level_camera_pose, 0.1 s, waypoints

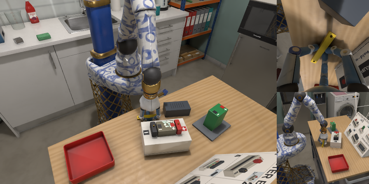R 48 612 518, 0 100 3, 12 3 -99, 16, tips 0 -21 143, 8 11 142, -7 11 142. Camera 623, 0 66 75, 100 0 0
R512653379500600503512503401016t500500500i500500500m500500500

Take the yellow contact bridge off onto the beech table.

Rt500499500i500500499m500500499
